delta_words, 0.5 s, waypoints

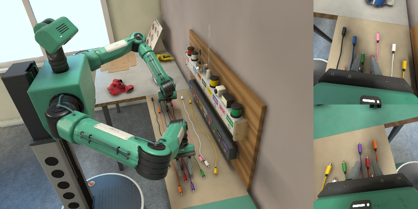R 41 877 726, 8 83 -56, -99 0 -14, 38. L -19 869 1313, -5 81 58, 100 0 8, 30. Base. Camera 913, -6 56 83, 99 10 0

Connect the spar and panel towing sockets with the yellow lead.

R right 86 up 9 away 14 ccw 10 L right 98 up 10 away 6 tipaway 4 cw 33 tipright 1 open 13 B500500500
